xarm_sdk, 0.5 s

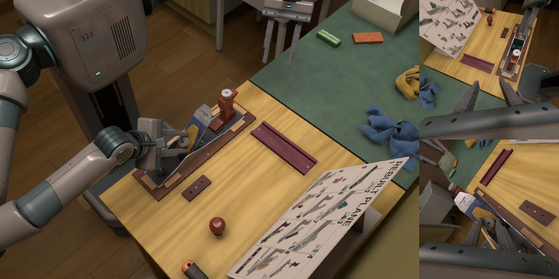R 420 -12 74, 1 71 -70, 50 -61 -61, 38. L 471 323 193, 25 -44 -86, -87 -50 0, 58. Base. Camera 906 -346 959, -41 37 -83, 70 71 -3
right.set_servo_cartesian([420.1, -12.0, 74.4, -139.0, -21.2, 21.6])
right.set_gripper_position(250)
left.set_servo_cartesian([470.6, 323.1, 192.8, 179.9, -30.2, -60.2])
left.set_gripper_position(386)
base.move(0.0, 0.0, 0.0)

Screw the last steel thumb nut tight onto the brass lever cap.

right.set_servo_cartesian([422.0, -12.3, 74.5, -190.1, -44.4, 103.2])
left.set_servo_cartesian([470.7, 323.1, 192.9, 179.9, -30.2, -60.2])
